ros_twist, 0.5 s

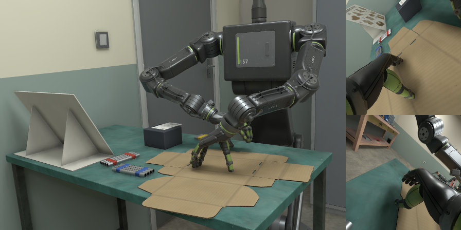R 330 -3 38, -2 37 -93, 1 93 37, 60, tips 15 9 124, 21 84 125, 4 84 125, -12 85 122, -28 87 109. L 551 -23 15, 2 -2 -100, 14 99 -1, 96, tips 15 12 123, 21 -106 124, 4 -105 124, -13 -107 121, -28 -104 102. Base. Camera 1549 374 399, -86 -46 -19, -46 88 -6

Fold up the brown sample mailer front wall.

right_twist: {linear: {x: 0.000, y: 0.000, z: 0.000}, angular: {x: 0.00, y: 0.00, z: 0.00}}
right_gripper: {position: 0.060}
right_thumb: {thumb_x: 0.000, thumb_y: 0.000, thumb_z: 0.000}
right_index: {index_x: 0.000, index_y: 0.000, index_z: 0.000}
right_middle: {middle_x: 0.000, middle_y: 0.000, middle_z: 0.000}
right_ring: {ring_x: 0.000, ring_y: 0.000, ring_z: 0.000}
right_little: {little_x: 0.000, little_y: 0.000, little_z: 0.000}
left_twist: {linear: {x: -0.004, y: -0.001, z: -0.002}, angular: {x: 0.00, y: 0.00, z: 0.00}}
left_gripper: {position: 0.096}
left_thumb: {thumb_x: 0.000, thumb_y: 0.000, thumb_z: 0.000}
left_index: {index_x: 0.000, index_y: 0.000, index_z: 0.000}
left_middle: {middle_x: -0.002, middle_y: -0.004, middle_z: 0.003}
left_ring: {ring_x: 0.000, ring_y: 0.000, ring_z: 0.000}
left_little: {little_x: 0.000, little_y: 0.000, little_z: 0.000}
cmd_vel: {linear: {x: 0.000, y: 0.000}, angular: {z: 0.000}}
